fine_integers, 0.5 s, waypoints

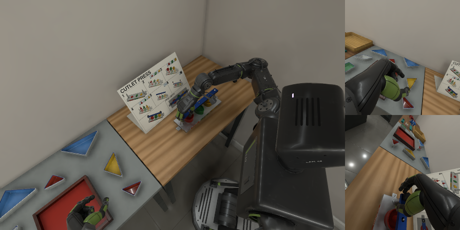R 394 -253 114, 1 0 -100, 66 75 1, 33, tips 15 23 124, 24 70 125, 7 72 125, -10 40 66, -21 39 59. L 524 255 322, 14 -75 -64, -98 -18 0, 18, tips 15 -24 124, 15 -70 126, 7 -44 74, -10 -40 66, -21 -39 59. Base. Camera 245 258 886, 24 -53 -81, -94 -32 -6
39448,-25258,11412,10998,29307,137,3288,1492,2316,12395,2351,7047,12520,653,7160,12529,-954,3986,6630,-2086,3936,5919,52418,25479,32182,18742,-15696,8770,1753,1515,-2415,12431,1534,-6968,12583,664,-4367,7448,-1020,-4018,6584,-2126,-3950,5947,0,0,0

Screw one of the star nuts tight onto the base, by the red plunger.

42232,-27966,11515,10989,29310,144,2224,1560,2302,12385,2346,7054,12496,566,6927,12462,-957,3990,6645,-2064,3937,5920,52386,25603,32166,18739,-15698,8775,1733,1563,-2469,12433,1593,-6999,12570,661,-4375,7466,-1031,-3990,6600,-2177,-3960,5908,-14,13,8
